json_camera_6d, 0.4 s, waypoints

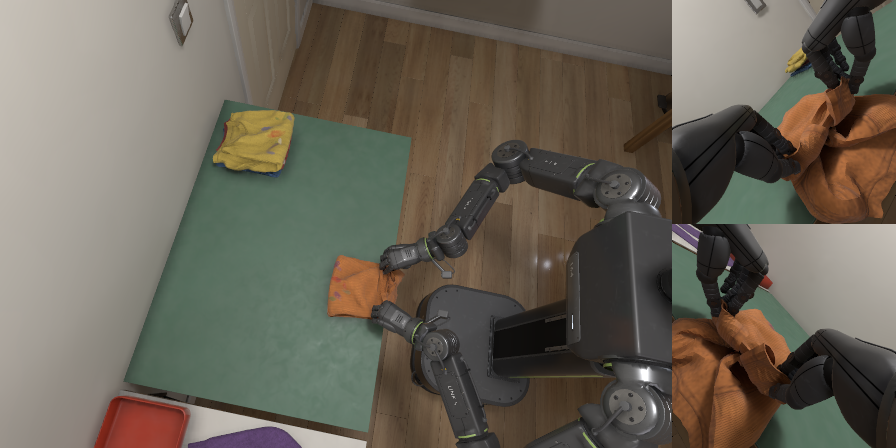R 141 129 1143, -41 40 82, -88 4 -46, 2, tips 12 28 105, 19 42 105, 4 43 108, -11 38 102, -24 40 92. L 119 231 1100, -35 13 93, 74 65 19, 1, tips 13 -28 105, 19 -42 106, 2 -41 107, -11 -38 102, -23 -40 91. Base. Camera 1155, 7 -36 -93
{"right": {"position": [0.141, 0.129, 1.143], "rotation": [0.216, 0.917, -0.334, -0.885, 0.039, -0.464], "gripper": 0.002, "thumb": [0.012, 0.028, 0.105], "index": [0.019, 0.042, 0.105], "middle": [0.004, 0.043, 0.108], "ring": [-0.011, 0.038, 0.102], "little": [-0.024, 0.040, 0.092]}, "left": {"position": [0.119, 0.231, 1.100], "rotation": [0.578, -0.750, 0.323, 0.737, 0.649, 0.189], "gripper": 0.001, "thumb": [0.013, -0.028, 0.105], "index": [0.019, -0.042, 0.106], "middle": [0.002, -0.041, 0.107], "ring": [-0.011, -0.038, 0.102], "little": [-0.023, -0.040, 0.091]}, "base": [0.000, 0.000, 0.000]}

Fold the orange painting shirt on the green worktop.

{"right": {"position": [0.146, 0.133, 1.152], "rotation": [0.217, 0.917, -0.335, -0.864, 0.021, -0.503], "gripper": 0.000, "thumb": [0.015, 0.054, 0.094], "index": [0.016, 0.027, 0.099], "middle": [0.004, 0.032, 0.102], "ring": [-0.011, 0.038, 0.102], "little": [-0.024, 0.040, 0.092]}, "left": {"position": [0.124, 0.236, 1.110], "rotation": [0.578, -0.748, 0.327, 0.718, 0.657, 0.231], "gripper": 0.000, "thumb": [0.015, -0.055, 0.095], "index": [0.016, -0.028, 0.100], "middle": [0.004, -0.032, 0.102], "ring": [-0.011, -0.038, 0.102], "little": [-0.023, -0.040, 0.091]}, "base": [0.000, 0.000, 0.000]}
